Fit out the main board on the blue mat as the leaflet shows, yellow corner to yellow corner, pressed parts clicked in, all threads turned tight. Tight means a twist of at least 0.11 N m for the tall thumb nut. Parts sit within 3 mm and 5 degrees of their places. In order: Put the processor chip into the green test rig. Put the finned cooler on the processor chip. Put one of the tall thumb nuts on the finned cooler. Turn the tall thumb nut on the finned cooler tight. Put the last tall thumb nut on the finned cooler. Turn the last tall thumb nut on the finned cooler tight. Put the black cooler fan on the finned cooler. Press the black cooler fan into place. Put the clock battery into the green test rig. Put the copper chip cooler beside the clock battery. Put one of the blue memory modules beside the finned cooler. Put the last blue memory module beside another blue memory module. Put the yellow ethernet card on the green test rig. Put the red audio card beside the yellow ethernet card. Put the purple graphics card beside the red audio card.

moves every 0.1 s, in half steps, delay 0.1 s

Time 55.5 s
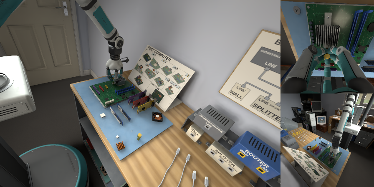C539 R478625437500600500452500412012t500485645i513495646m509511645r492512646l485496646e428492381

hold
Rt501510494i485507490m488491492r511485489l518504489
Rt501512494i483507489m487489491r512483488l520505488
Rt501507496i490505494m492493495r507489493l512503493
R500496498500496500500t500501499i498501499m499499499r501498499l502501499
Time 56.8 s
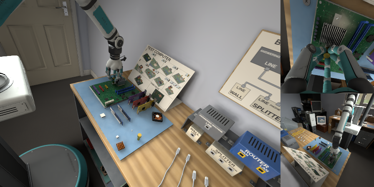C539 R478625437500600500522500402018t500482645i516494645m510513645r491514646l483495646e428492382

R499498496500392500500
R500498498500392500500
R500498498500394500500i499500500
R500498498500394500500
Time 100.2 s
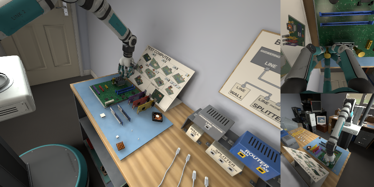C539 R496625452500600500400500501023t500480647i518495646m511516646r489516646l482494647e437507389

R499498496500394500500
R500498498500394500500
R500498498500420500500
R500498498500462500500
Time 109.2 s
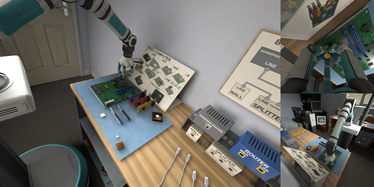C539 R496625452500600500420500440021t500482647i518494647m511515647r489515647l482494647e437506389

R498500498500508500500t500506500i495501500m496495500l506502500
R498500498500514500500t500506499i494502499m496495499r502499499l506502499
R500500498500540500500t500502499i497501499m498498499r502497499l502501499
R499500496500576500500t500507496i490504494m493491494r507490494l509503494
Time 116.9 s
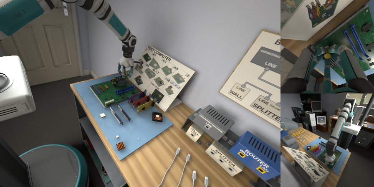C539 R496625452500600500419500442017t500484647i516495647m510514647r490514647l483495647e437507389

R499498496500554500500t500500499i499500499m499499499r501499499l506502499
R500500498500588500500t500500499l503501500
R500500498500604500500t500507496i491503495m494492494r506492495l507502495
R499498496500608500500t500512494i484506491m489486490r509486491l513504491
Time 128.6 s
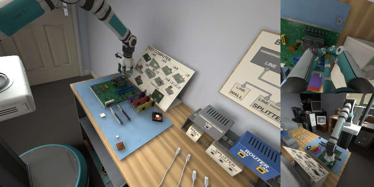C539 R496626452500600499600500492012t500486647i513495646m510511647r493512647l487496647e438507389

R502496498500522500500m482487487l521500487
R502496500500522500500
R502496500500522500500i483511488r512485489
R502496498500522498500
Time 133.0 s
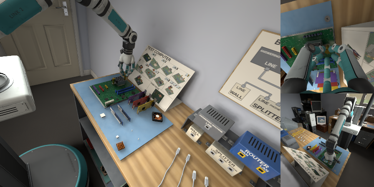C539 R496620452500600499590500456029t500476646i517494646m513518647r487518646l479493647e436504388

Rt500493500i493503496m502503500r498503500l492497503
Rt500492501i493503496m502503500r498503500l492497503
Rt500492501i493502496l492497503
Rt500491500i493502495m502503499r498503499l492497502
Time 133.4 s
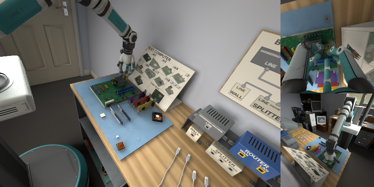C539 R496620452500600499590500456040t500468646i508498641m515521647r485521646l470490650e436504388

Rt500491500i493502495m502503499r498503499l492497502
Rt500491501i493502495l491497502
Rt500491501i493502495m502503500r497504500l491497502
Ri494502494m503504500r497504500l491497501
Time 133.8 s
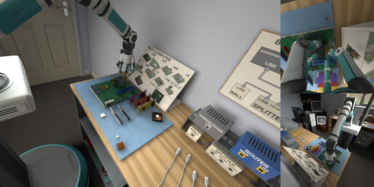C539 R496620452500600499590500456052t500457647i500500635m517524646r483524645l460487653e436504388

Rt500496500i494502495m503504500r497504501l491497501
R501496496i494502494m503504500r497505501l491497501
R504486491i494502494m503504500r496505501l491497500
R512474481500498500500i494502494m503505500l491497500
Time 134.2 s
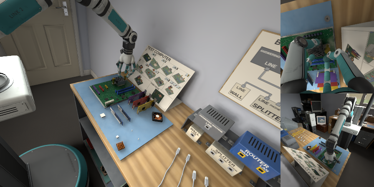C539 R497618451500600499590500456063t500453647i492502628m521529646r479530646l449483654e436504388

R528468459500494500500i495502494m504505501r497504500l491497500
R544468438500490500500i495502494m504505501r497504500l491497500
R558470416502488500500i495502494m504505501r497504500l491497499
R568476404500486500500i495501493m503505500r497505500l491497499
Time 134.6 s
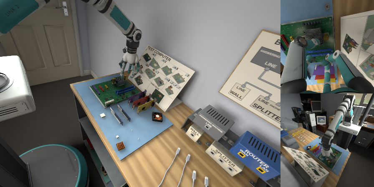C539 R507612437500600500593500463072t500453647i487505621m525535647r475534647l439480654e438499381

R572484397500484500500i495501493m503504500r497504500l491497499
R573490399500484500500i495501493l491497498
R572496397500484500500i496502493l491497498
R572500397500484500500i496502493r499501500l491497498
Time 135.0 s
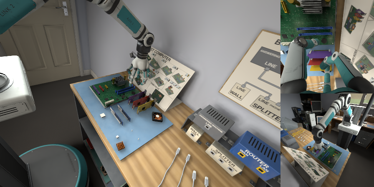C539 R523611415500600500597500475077t500453647i481506613m527538647r473537647l428476652e445499371

R572506397500484500500i497501494l491497498
R573512399500486498500i498501495l491497497
R573518399500486498500i499500496l492498497
R571526401498486500500l493498497
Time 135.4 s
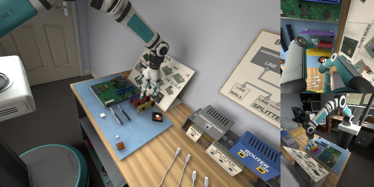C539 R539614394500600501599501485077t500453647i479507607m527538647r472538647l418473649e453503362

R566538406498486500500i500500497l493498497
R559550414500486498500i500500497l493498497
R547560431500490498500i500500497l493498497
R531562453500494498500i500500497l494498497
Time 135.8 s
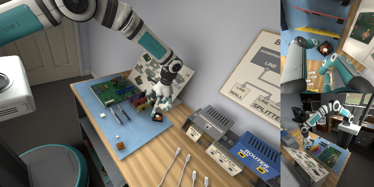C539 R550624378499600500600501494077t500453647i479507604m528538647r472538647l411471646e462514355

R515550476500496498500i500500497
R506534491i500500497l496499498
R502516498i500500497l496499498
Ri500500497l497499498
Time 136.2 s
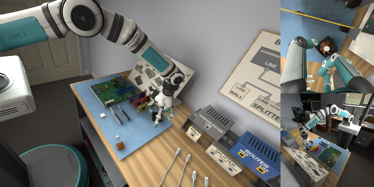C539 R553632375500600500600500495077t500453647i479507601m528538647r472538647l406470643e466520354

Ri500500497l497499498
Ri500500497l497499498
Ri500500497l497499498
Rl497499498
Ri501500498l497499498
Ri501500498l497499498
Ri501500498l497499498
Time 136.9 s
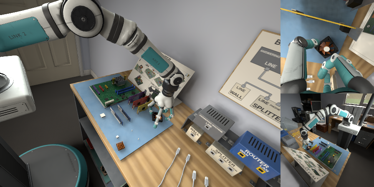C539 R552632375500600500600500495077t500453647i480507594m528538647r472538647l399468639e465520354

Ri500500498l497499498
Rl497499498
Rl497499498
R496498501l497499497
hold
Rl497499498
Rl497499497
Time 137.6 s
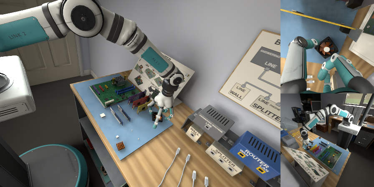C539 R552632376500600500600500495077t500453647i480507594m528538647r472538647l395466636e465520354

Rl497499497
Rl497499498
R498500500l494498495
R498504500
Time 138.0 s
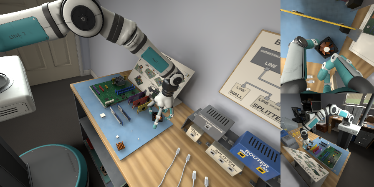C539 R552632376500600500600500495077t500453647i480507593m528538647r472538647l390465632e465520354

R498508500l497499496
R498510498l498499498
R498510498l500500499
R498510498
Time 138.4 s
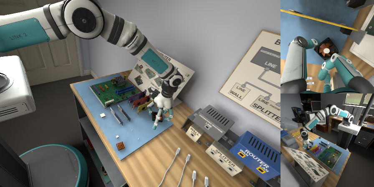C539 R552635376500600500600500495077t500453647i480507593m528538647r472538647l387464629e466521355

R498510500
R498510500
R498510500
R498508498
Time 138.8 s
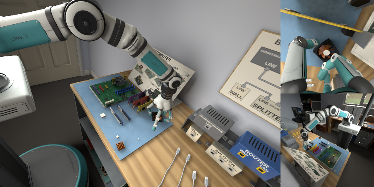C539 R552637376500600500600500495077t500453647i480507593m528538647r472538647l390464630e467523355

R498506498
R498504498
hold
hold
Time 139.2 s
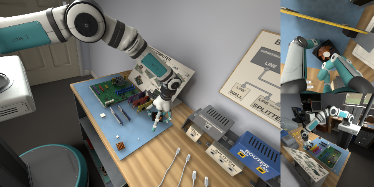C539 R552639376500600500600500495077t500453647i480507593m528538647r472538647l390464630e467524355

Rm500501500
Rt500502500r501498500
Rt500510503r504495502
Rt500509504m494492500
Rt500509503m496495502r504495502
Rt500510502m496495502r504495501
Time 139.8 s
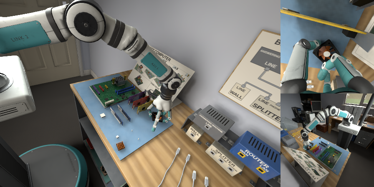C539 R552638376500600500600500495067t500459651i480507593m524534647r476534649l390464630e467523355

Rt500510502m496495502r504495502
R502504500t500511501m497494501r504495501
Rt500512500m497494501r503494501
Rt500512500m498494501r503494501
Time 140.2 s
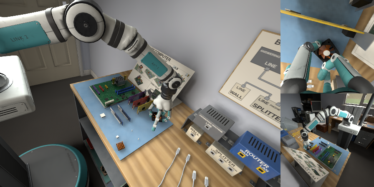C539 R552637376499600500600501495064t500459654i480507593m523532650r477532651l390464630e467524355

Rt500515499m498494501r503494501
Rm498494501r503494501
Rm497494501r503494501
hold
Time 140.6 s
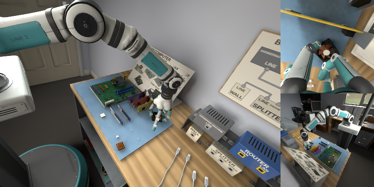C539 R552637376499600500600501495062t500460656i480507593m523531653r478531654l390464630e467524355

hold
R500496500m496494501r507490498
R498476500502498498500
R495442505502494498500r507488497
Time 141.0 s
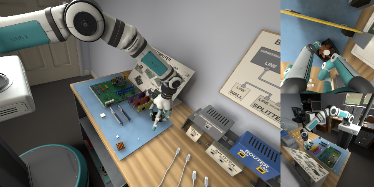C539 R552635376500600500600500496062t500461656i480507593m523533655r479533654l390464630e466522355

R484414512500488500500t500513498m495489498
R471396527500474500500
R458394542500460500500t500513499m495490498r506488498
R447404556500448500500
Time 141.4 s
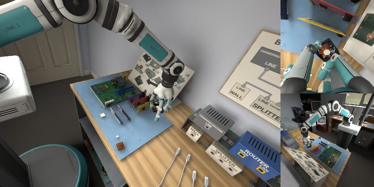C539 R545613383500600500598500519062t500461657i480507593m523532655r479532655l390464630e458508356

R436420567500438502500
R430438574498432502500
R426450577498428502500
R423464580500426502500
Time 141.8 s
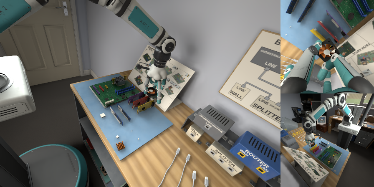C539 R532602396500600499581501559062t500461657i480507593m523532655r479532655l390464630e447496361

R421474580500424502500
R421486582500422502500
R421494582500422502500
R421504580498422500500
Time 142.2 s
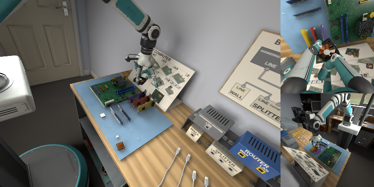C539 R516598414499600499535501594062t500461657i480507593m523532655r479532655l390464630e438490367

R421510580500424500500
R423520580500424500500
R425528579500424502500
R426542577500428502500
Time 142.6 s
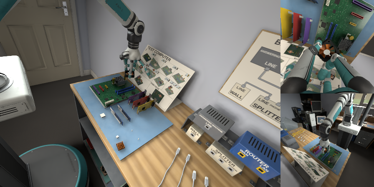C539 R499603432500600498479502598062t500461657i480507593m523532655r479532655l390464630e432490375

R431556570500432500500
R444566555500446500500
R461566539500462500500
R479552519502478500500
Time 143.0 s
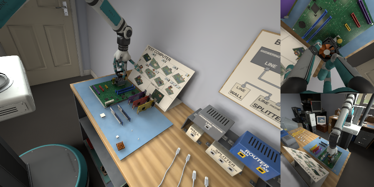C539 R487616444501600497442503581062t500461657i480507593m523532655r479532655l390464630e430495384

R491536506
R498516498
R498504498500500500500
hold
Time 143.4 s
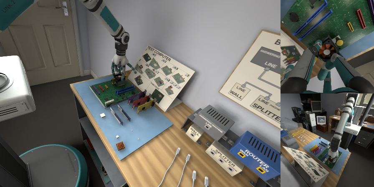C539 R486621445501600498439503579062t500461657i480507593m523532655r479532655l390464630e431497386

hold
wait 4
R501498496
hold
R501498496
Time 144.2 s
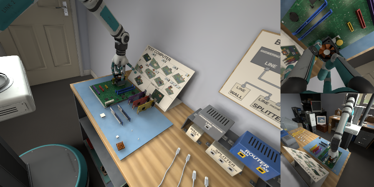C539 R486621445501600498439503579062t500461657i480507593m523532655r479532655l390464630e431497386

hold
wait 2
R502498498502500500500
R502498498504502499500
R502500498504502499500
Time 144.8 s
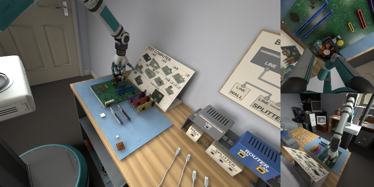C539 R486621445502600499439502579062t500461657i480507593m523532655r479532655l390464630e431497385

R502504498
R499508496
R500508498
R500506498
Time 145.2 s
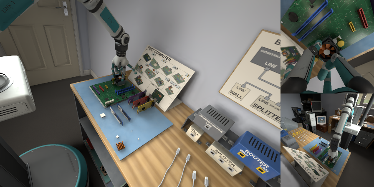C539 R486623445502600500439501580061t500461657i480507593m523532655r479532655l390464630e431497385

hold
hold
Rt500494499m504505499r501500500
Rt500491499m505505499r496504499
Rr495504499
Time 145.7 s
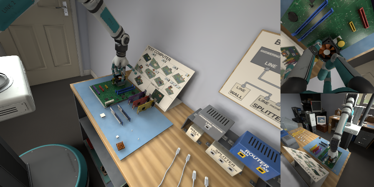C539 R486623445502600500439501580064t500458657i480507593m523533655r479532655l390464630e432498386

Rt500491498m504505499r494504499
Rt500492497m504505498r495504498
Rt500492497m503505498r496505498
Rt500492496m503505498r496505498
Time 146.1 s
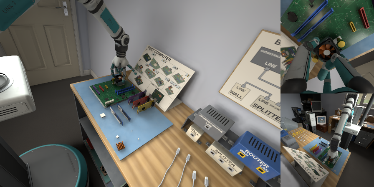C539 R486624445502600500439501580080t500448654i480507593m528538653r474536653l390464630e432498386

Rt500498497m503505498r496505498
Rt500503497m502503498r497504498
Rt500509497m500500498r499502498
Rt500510496m499498498r500500498
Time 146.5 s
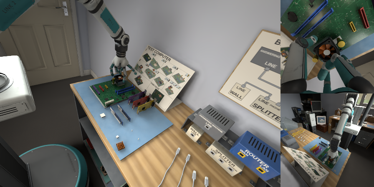C539 R486624445502600500439501580089t500446650i480507593m531543651r470541651l390464630e432498386

Rt500508497m498497498r502498498
Rt500504498m497497498r502497498
R500490498m497496498r502497498
R500480498r502497498
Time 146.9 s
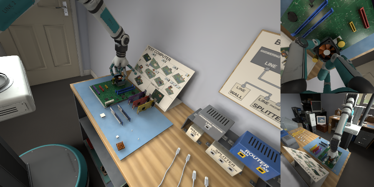C539 R486623445502600500439501580077t500455647i480507593m528539648r472539648l390464630e431497385

R499474496
R499476496m499499499
hold
R502494498
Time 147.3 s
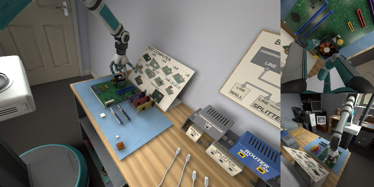C539 R486619445502600500439501580074t500455647i480507593m527537647r473537647l390464630e430496384

hold
hold
Rt500511500m495493501r506492500
Rt500509504m496495502r504495502
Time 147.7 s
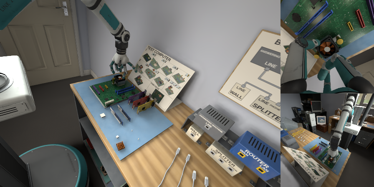C539 R487619445502600500439501580071t500457647i480507593m526536647r474536647l390464630e430496384

Rt500509503m496495502r504495502
Rt500509502m496495501r504495501
Rt500509502m496495501r504495501
Rt500511501m496495501r504495501
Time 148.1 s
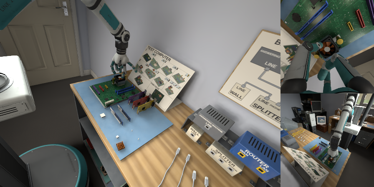C539 R487619445502600500439501580050t500471651i480507593m520528649r480528649l390464630e430496384

Rt500513499m496494501r504495501
Rt500517496m496494501r504494501
Rt500514496m496494501r504494501
Rm496494500r504494500
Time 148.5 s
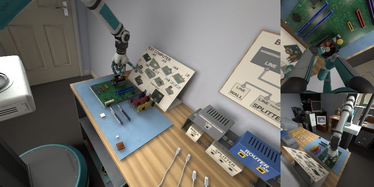C539 R487619445502600500439501580031t500487648i480507593m516523650r483523650l390464630e430496384

Rm496494500r504494500
Rm495493499r505493499
Rm496494499r504494499
R501498494500500502500m495493498r505493498
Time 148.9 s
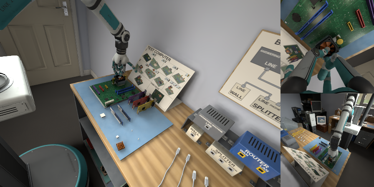C539 R487619445502600500439501580017t500490647i480507593m512516650r488516650l390464630e430496384

R502498489501500504500m495493497r505493497
R502498489m496494497r505494497
Rm497496498r503496498
hold
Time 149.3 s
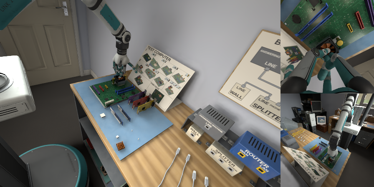C539 R487619444500600500439500580006t500490647i480507593m507509647r493509647l390464630e431495384

hold
R500506498
R500514498
R500514498
R500510498
